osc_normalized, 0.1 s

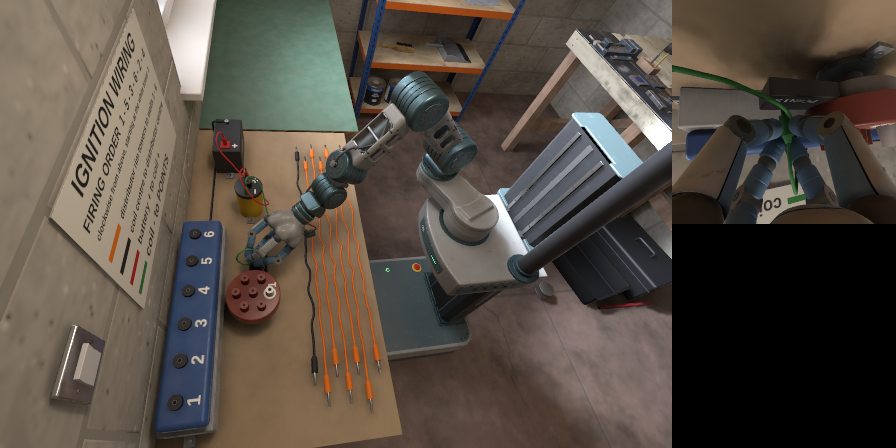R 681 52 912, 75 33 -58, 17 75 64, 9, tips 0 -15 160, 20 0 160, 0 13 159, -11 0 158. Base. Camera 638 479 1715, -20 -53 -83, -98 15 14

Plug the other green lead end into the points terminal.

[0.000, 0.000, 0.000, 0.000, 0.000, 0.000, 1.00, 0.000, 0.000, 0.000, 0.000, 0.000, 0.000, 0.000, -0.019, -0.007, 0.000, 0.000, 0.000, 0.000, 0.000, 0.000]
